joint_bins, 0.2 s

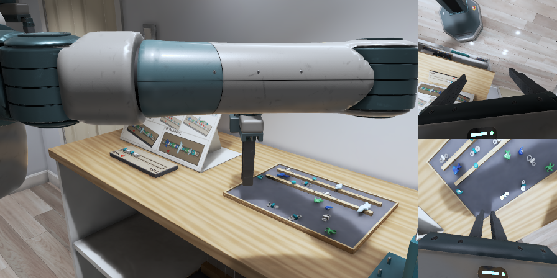R joints 89 72 -97 120 -94 83 118, 484 -406 62, 1 1 -100, -94 -35 -1, 19. L joints 115 54 -90 115 -68 101 -117, 502 285 303, 0 0 -100, 0 100 0, 128. Torso joints 704. Base. Camera -302 -592 456, 88 32 -34, 34 -94 -1

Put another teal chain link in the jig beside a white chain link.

123 143 129 125 126 127 163 37 128 128 128 128 128 128 128 255 128 128 128 128
